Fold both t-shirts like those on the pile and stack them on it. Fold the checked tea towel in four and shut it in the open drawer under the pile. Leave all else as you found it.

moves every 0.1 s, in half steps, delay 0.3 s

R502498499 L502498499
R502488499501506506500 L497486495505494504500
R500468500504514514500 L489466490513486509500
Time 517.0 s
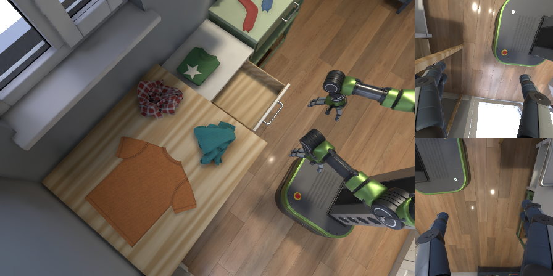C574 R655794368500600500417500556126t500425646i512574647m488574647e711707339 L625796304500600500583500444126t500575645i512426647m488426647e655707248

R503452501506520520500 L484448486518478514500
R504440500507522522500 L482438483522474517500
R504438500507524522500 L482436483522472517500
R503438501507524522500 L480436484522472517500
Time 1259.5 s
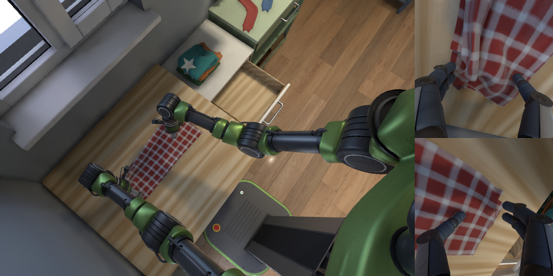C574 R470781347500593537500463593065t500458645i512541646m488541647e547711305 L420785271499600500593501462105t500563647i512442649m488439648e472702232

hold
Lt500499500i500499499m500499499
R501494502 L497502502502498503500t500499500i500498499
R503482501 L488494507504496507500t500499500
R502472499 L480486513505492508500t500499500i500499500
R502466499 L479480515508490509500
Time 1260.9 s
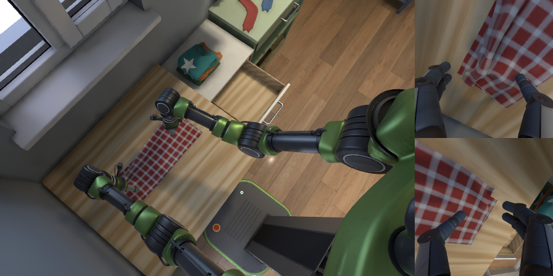C574 R469772347500594535503465594066t500458646i512541646m488541647e547712306 L414780275488599509597513478117t500568646i512434647m488433647e475706228

R495480496491516501500m500502500 L505472504513472506500t500489500i500511500m500512500
R494480494490518504500 L508470502513472501500t500489500i500510500m500512500
R494480494490518504500 L513468501512472500500t500489500i500511500m500512500
R493482493489518502500 L517468501512470500500t500489500i500511500m500511500
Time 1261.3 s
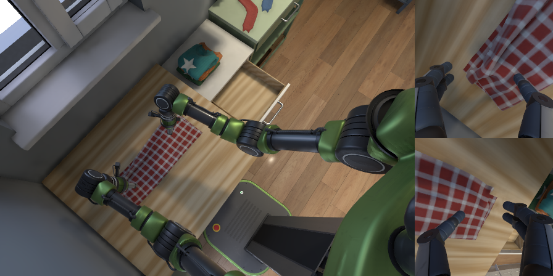C574 R469769347503595530513469594068t500457646i512542646m488542647e546711307 L414776276481597515598521493104t500561646i512439647m488440647e481711224

R493482493491518501500 L520468502512470500500t500496500i500509500m500505500
R493482493491518501500 L522466501513470499500t500496500i500504500m500503500
R493480493491518501500 L522468501513470499500m500502500
R493480493489518502500 L523468500512470497500t500491499i500505499m500507499
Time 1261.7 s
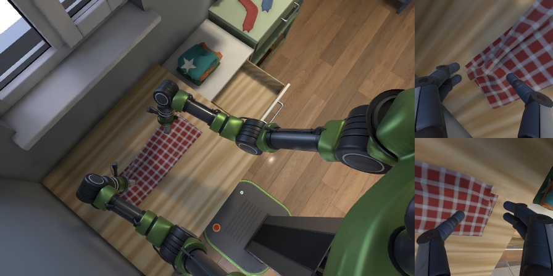C574 R467766346505597524523475594069t500456646i512542646m488543647e546710308 L415771277477596518597521512078t500548646i512452647m488454647e485714220

R494480494490518504500 L523470500511470498500t500497500i500502500m500503500
R494480494493516507500 L523472500510470496500t500491499i500508499m500507500
R496478493494516509500 L525474498508472495500t500503500i500499500m500497500
R495480492494516509500 L523474500507472493500m500497500
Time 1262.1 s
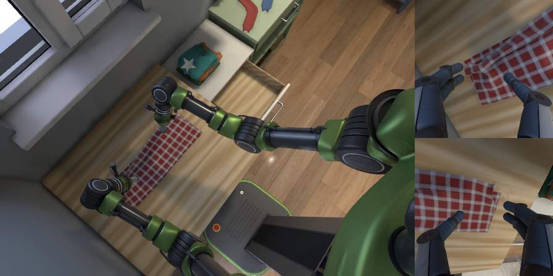C574 R466762344507598518534481592069t500456646i512542646m488543647e544708309 L419765277474594520593519531070t500544646i512456647m488458646e491718216

R496480493494516509500 L525476498506472491500
R495480492494514509500 L524476497504472491500t500503500
R495480492495512510500 L524478497504474491500
R495482492495512510500 L526480496504474491500
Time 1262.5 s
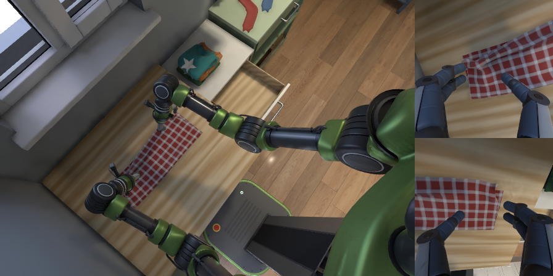C574 R464759343504599513544486589069t500456646i512542646m488543647e545709309 L422761277473594521587514548065t500541645i512459646m488459646e496720214

R496482493495512508500 L526480496505476492500
R496484493495512508500 L523480495505476492500
R495484492495512508500 L523484495503478493500
R496486493495512508500 L523484495503480493500
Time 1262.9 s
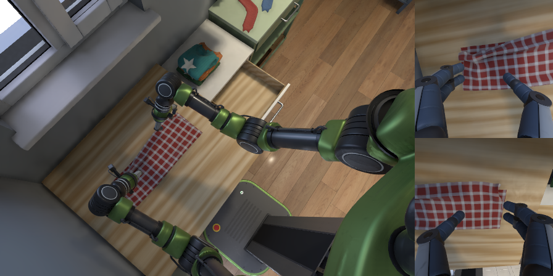C574 R463756342499600510551492585069t500456646i512542646m488543647e547710309 L426757276476595518578508562069t500544645i512458646m488458646e499722212

R496484493496510505500 L523486495503482493500
R496486493496510505500 L522486493503482493500
R499490494498508504500 L516490495501486494500
R500494496
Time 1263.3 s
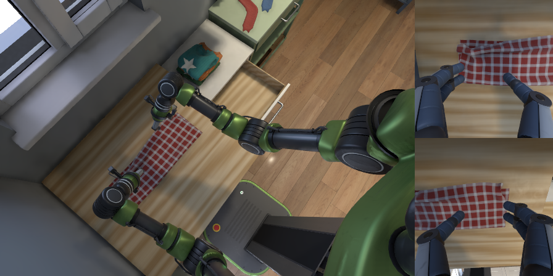C574 R462753340495600507558497582069t500456646i512542646m488543647e549711309 L430754276477596517569503572069t500544645i512458646m488458646e502723210

hold
hold
R501500497i500499500m500499500 L503500501t500499500i500501500m500501500
R494502490t500509500i500491500m500491500 L513504506t500491500i500509500m500509500
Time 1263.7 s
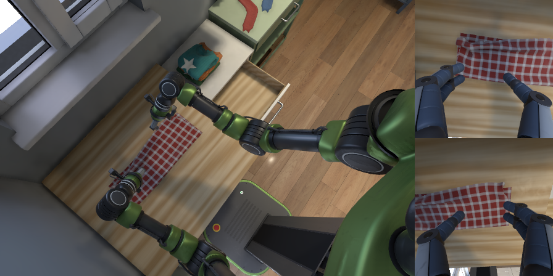C574 R461752339493600506562500579069t500456646i512542646m488543647e549712308 L433752275479596516562500578069t500544645i512458646m488458646e504724209

R484506482497500499500t500512500i500488500m500488500 L525508513t500488500i500512500m500512500
R477510474i500488500m500488500 L533512519498500501500t500488500i500512500m500512500
R472514470498502497500t500503499i500497500m500497499 L538516523t500494499i500505499m500505499
R470520467498502497500t500512497i500490498m500490498 L539520525499500503500t500498500i500502500m500502500
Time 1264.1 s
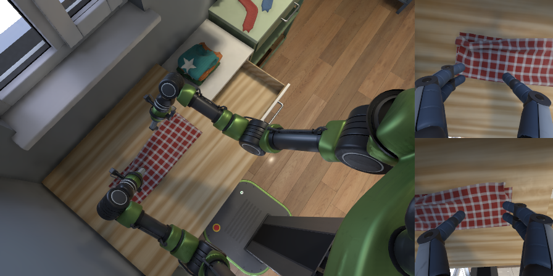C574 R460752339493600505562500579062t500460646i512539646m488539647e549712308 L434753276479596516562500578062t500540645i512461647m488461646e505724209

R466522465498502497500t500504499i500498499m500497499 L542524526499502503500t500493499i500505500m500505500
R467528462496502498500t500512498i500491499m500491499 L543526527497502502500t500485496i500511498m500511498
R466528460496502498500t500497501i500502501m500501501 L544528529t500497500i500502500m500502500
R466532460496502498500m500502501 L545532531t500504501
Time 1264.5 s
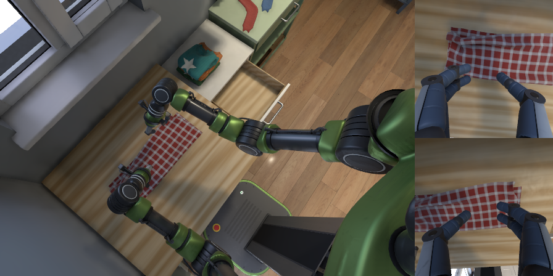C574 R455755334496600504563500578041t500471644i512529646m488529646e546710307 L440756280478596515562502578045t500532645i512469646m488469646e508724208

R467536462498502497500 L544536529498500501500i500495501m500495501
R467536462498502497500 L542536530m500497501
R469538463498502497500 L540538529498502504500
R471538464 L539538528
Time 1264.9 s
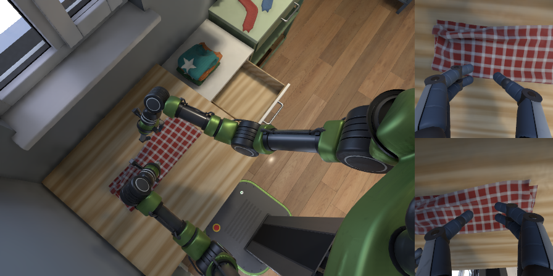C574 R448761327498600502563500577039t500471645i512528646m488528646e541707306 L448762285478597514563503578037t500527645i512473646m488473646e512725207

R473542468 L536540527
R475542471498500501500 L532540525
R479542473 L528538522
R482538476 L524536520
